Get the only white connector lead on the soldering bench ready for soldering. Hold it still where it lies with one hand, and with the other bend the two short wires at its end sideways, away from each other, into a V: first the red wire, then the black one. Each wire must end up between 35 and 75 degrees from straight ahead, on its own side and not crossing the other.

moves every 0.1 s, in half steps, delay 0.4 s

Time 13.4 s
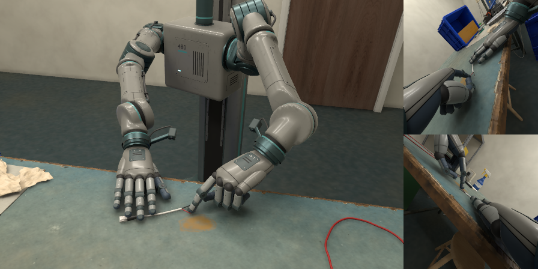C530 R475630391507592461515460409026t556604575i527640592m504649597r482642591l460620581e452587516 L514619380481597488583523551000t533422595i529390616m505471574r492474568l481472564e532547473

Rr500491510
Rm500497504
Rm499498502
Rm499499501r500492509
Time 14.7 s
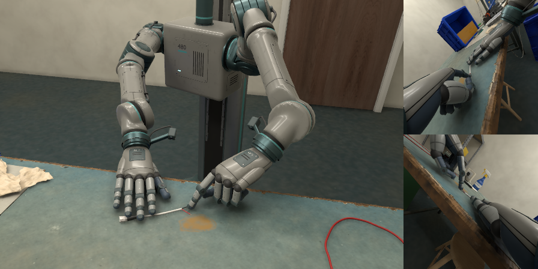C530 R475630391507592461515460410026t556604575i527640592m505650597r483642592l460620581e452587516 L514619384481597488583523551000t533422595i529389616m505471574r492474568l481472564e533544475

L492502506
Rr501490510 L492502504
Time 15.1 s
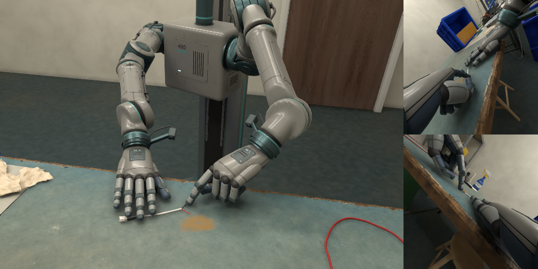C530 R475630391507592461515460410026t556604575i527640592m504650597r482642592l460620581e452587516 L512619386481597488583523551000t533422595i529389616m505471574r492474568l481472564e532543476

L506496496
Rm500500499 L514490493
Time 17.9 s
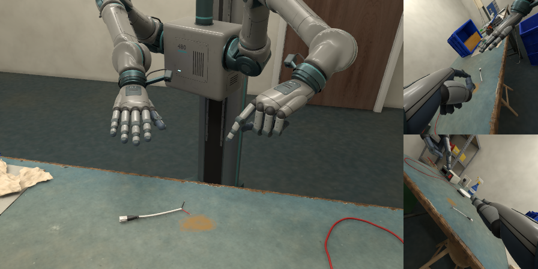C530 R471602413507593463515462408026t556604575i527640592m504649597r482642592l460620581e434549532 L531588395481597488583523551000t533422595i529390616m505471574r492474568l481472564e539530490

hold
hold
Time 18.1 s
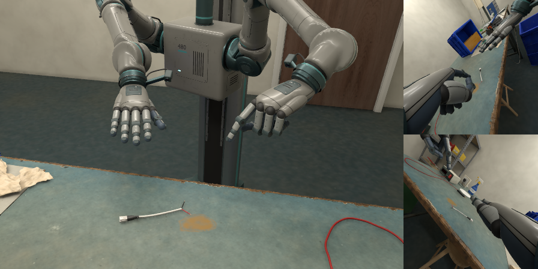C530 R471602413507593463515463408026t556604575i527640592m504649597r482642592l460620581e434549532 L531588395481597488583523551000t533422595i529390616m505471574r492474568l481472564e539530489

hold
hold
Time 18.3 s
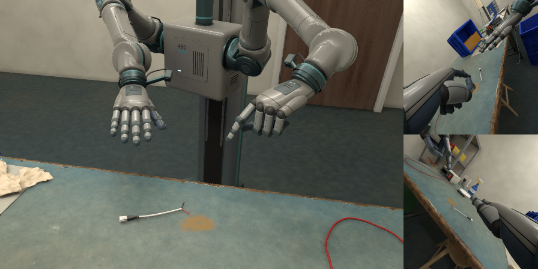C530 R471602413507593463515463408026t556604575i527640592m504649597r482642592l460620581e434549532 L531588395481597488583523551000t533422595i529390616m505471574r492474568l481472564e539530489

hold
hold
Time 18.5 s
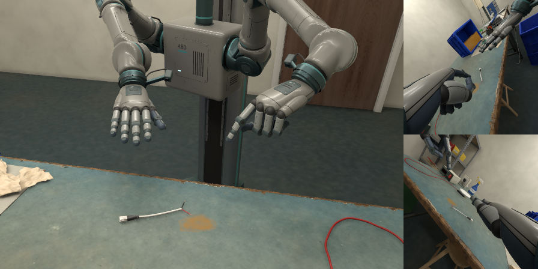C530 R471602413507593463515463408026t556604575i527640592m504649597r482642592l460620581e434549532 L531588395481597488583523551000t533422595i529390616m505471574r492474568l481472564e539530489

done
